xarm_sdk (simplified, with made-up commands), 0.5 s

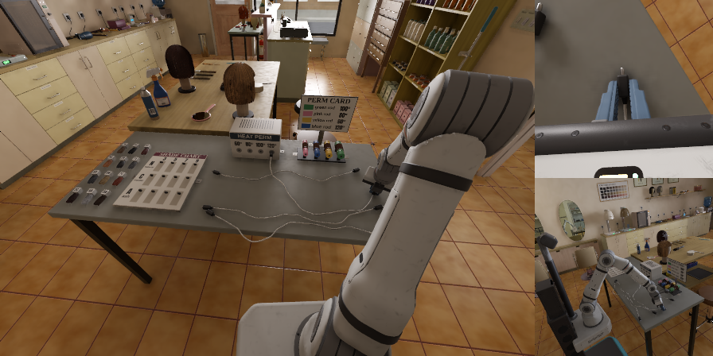R 535 -295 16, 29 -23 -93, -60 -80 1, 13. Base. Camera 6 147 609, 72 -2 -69, -3 -100 0
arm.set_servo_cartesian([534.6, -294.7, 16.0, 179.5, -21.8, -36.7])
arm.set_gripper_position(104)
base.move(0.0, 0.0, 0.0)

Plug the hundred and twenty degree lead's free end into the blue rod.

arm.set_servo_cartesian([536.8, -290.0, 28.3, 179.5, -21.8, -35.7])
arm.set_gripper_position(0)
base.move(0.1, 0.0, 0.0)
